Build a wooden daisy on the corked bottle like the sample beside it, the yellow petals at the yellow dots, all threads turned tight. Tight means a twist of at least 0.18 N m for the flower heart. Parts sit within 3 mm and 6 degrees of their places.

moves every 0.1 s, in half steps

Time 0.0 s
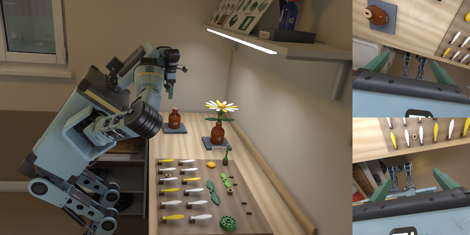C521 R478608521499600500517500401110e481582449 L499608611500600500516500401110e460577673

hold
R500496500 L500496500
R500488500e507498505 L500488500e513510499
R500478500e514494508 L497476499e521512500
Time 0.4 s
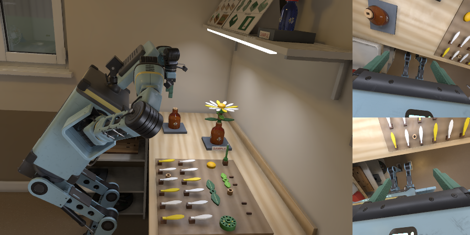C521 R477606521499600500517500401110e482582450 L499607610500600500516500401110e460578673

R500468500e511484507 L500468500e520502498
R499460498e509476507 L500458500e515490494
R497450499499500498500e508470509 L499450498502500499500e514484492
R498448501e506466510 L499448498e511478491
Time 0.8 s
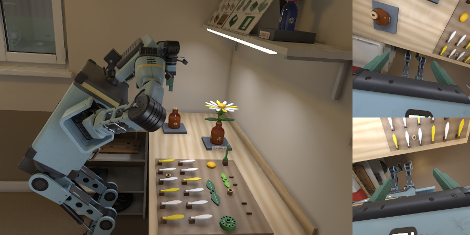C521 R477598521500600500517500401110e484577452 L499598610501600500516500401110e464576671

R500454500e501466506 L500454500e506474494
R500460500e499468503 L500458500e502472496
R500462500e499468503 L500462500e499468498
R500460500e499466503 L500460500499500498500e496464498
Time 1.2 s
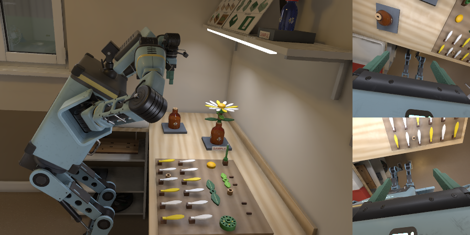C521 R477587521500600500517500401110e484570453 L499587610501600501516500401110e465570670

R500460500e498466501 L500460500e495462499
R500460500502500499500e498466501 L500460500e495460499
R500456500e498462501 L500456500e494454497
R500454500e497458502 L500454500e493452495
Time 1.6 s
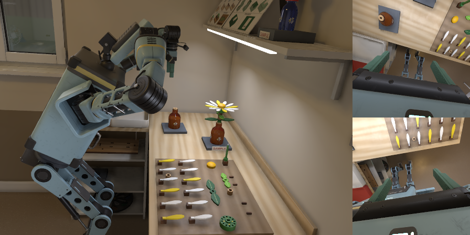C521 R477579521501600500517500401110e484562453 L499579610502600500516500401110e464561669

R498454501e494456501 L498454501e493454495
R499458498e493458500 L498458501e494458497
R499456498e490456499 L500456500e493456495
R500456500e490456499 L499456498e491454493
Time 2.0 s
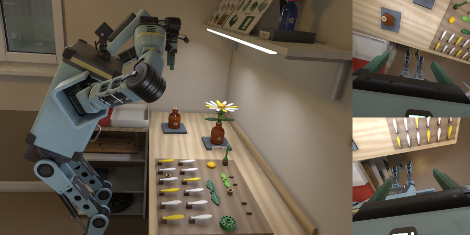C521 R477568521501600500517500401110e482553453 L498568610501600500516500401110e462552668

R500458500e490456499 L499458498e491456493
R500458500e487456498 L500458500e491458493
R500458500e487456498 L500458500e489458493
R500462500e487460498 L500462500e489458493
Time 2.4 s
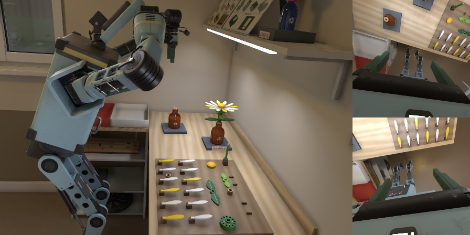C521 R477559521501600500517500401110e480543453 L498559610501600500516500401110e460542667

R500468500e485462497 L503468501e484458493
R503478501e484470496 L503480501e485468495
R504490500499500503500e490484499 L504494502501500502500e494484494
R505500501 L505504501
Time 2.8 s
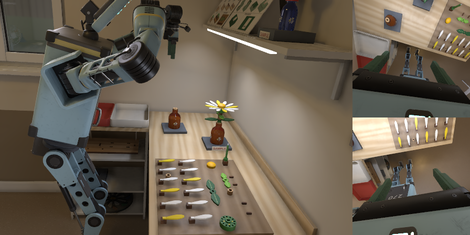C521 R477555521499600500517500401110e477537452 L499556611500600500516500401110e457535666

L504506500
hold
hold
L497496499500500500500
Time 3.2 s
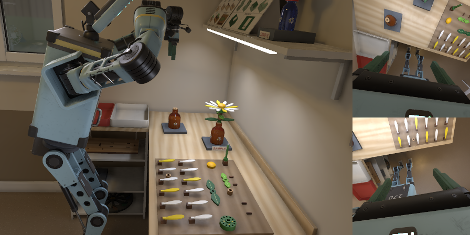C521 R478555521499600500517500401110e477537453 L499556610501600500516500401110e457536666

hold
L500498500 B501497496
B503493489
B506488482
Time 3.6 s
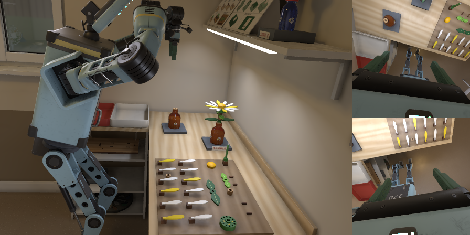C521 R478555518500600500515500401110e476537450 L501556607500600500514500401110e460536663

B508484476
B509480471
B510476465
B511473460
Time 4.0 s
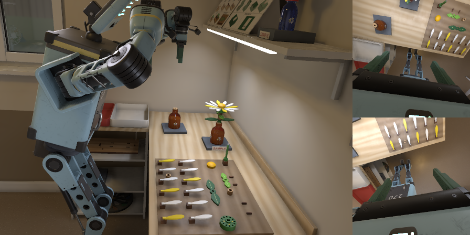C521 R479555505499600500507500400110e472537436 L509556591500600500506500400110e473536650

B513470455
B514467451
B515465448
B515463446
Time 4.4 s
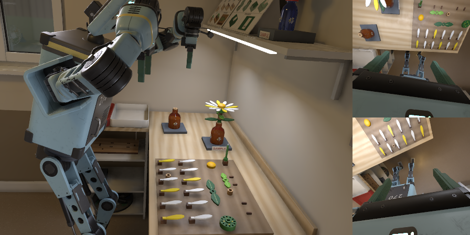C521 R478555480499600500493500400110e461537414 L520556562500600500492500400110e493536625

L498498501 B516461443
B516460442
B516461442
B516461443
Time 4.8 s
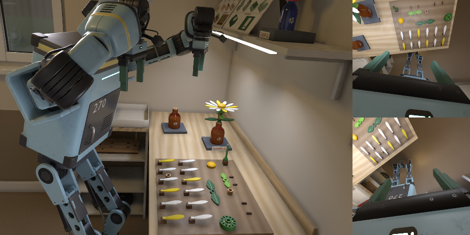C521 R471555447500600500474500404110e444537388 L529556519500600500472501404110e512536591

B515462444
B515464446
B514465448
B514468453
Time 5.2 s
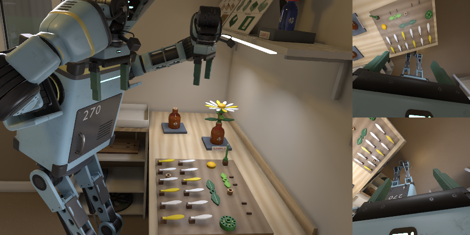C521 R461555422500600500459500409110e424537368 L529556484500600500457501409110e524536557

B513470457
B511473461
B510477465
B508481471
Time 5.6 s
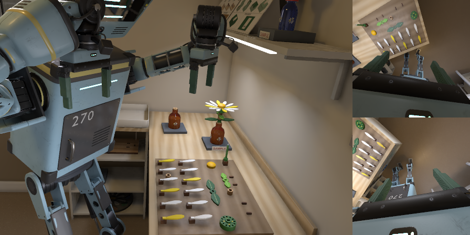C521 R451555405500600501449500414110e408537355 L525556459501600500448501415110e529536530

B507485477
B505489484
B503494491
hold
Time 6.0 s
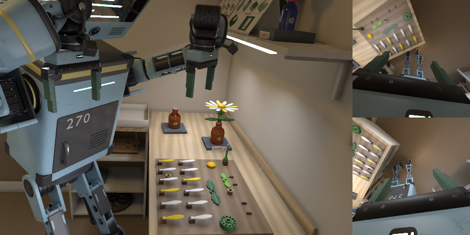C521 R447555399500600501445500416110e400537350 L524556450501600500444501417110e531536519

hold
hold
hold
hold
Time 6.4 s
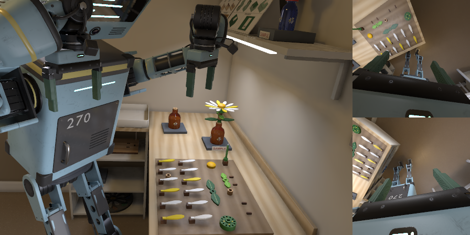C521 R447555400500600500445500416110e400537350 L524556450501600500444500417110e531536519

hold
R500500500
hold
hold
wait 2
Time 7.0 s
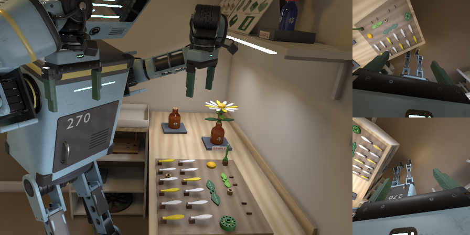C521 R447555399500600500445500416110e400537350 L524556450501600500444500417110e531536519

L499500498
L495502496498498504500
L491506493495494507500
L488508491493492509500
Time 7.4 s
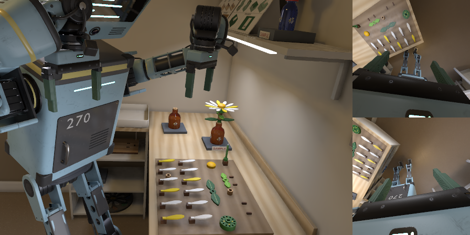C521 R447555399500600500445500416110e400537350 L522557449497600498446497416110e531537519

L483508487491488512500e502502508
L479508484490486518500e502502508
L475510482489482520500e504508511
L471508478486480524500e504508511
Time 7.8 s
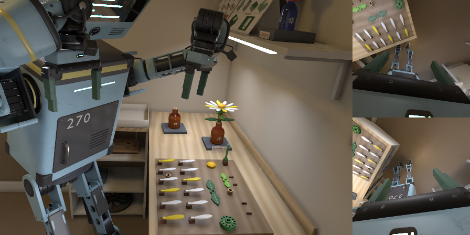C521 R447555399500600500445500416110e400537350 L518558446485598489458484411110e532538521

L467510475487476529500e506514515
L463504473487472533500e505514513
L459502470488470539500e506518515
L457494470489466544500e506516515
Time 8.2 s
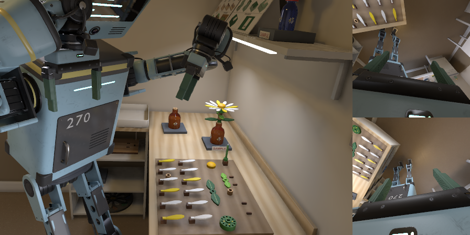C521 R447555399500600500445500416110e400537350 L511559440467592477479469407110e533541524

L457490470492462549500e507518517
L458480469494460552500e507518519
L462472467495458559500e506520522
L466466466498454564500e506522522
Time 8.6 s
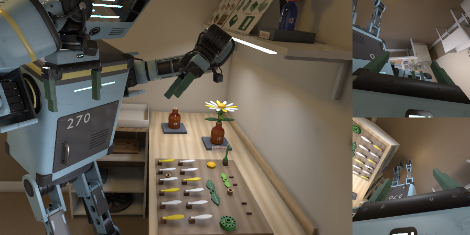C521 R447555399500600500445500416110e400537350 L502555434444572460521466408110e534545528

L474460467504454570500e505522525
L485456467508452577500e505524525
L497452467511452582500e505526527
L511446468514452587500e504522526
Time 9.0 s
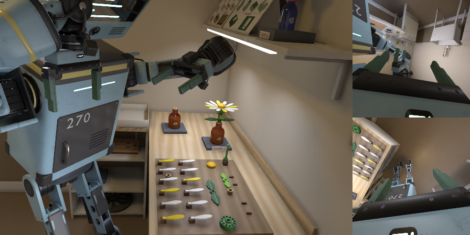C521 R447555399500600500445500416110e400537350 L498546427430540441563495423110e535549533

L527446470517452592500
L544452472520454597500
L561458474522456601500
L576470476524456604500
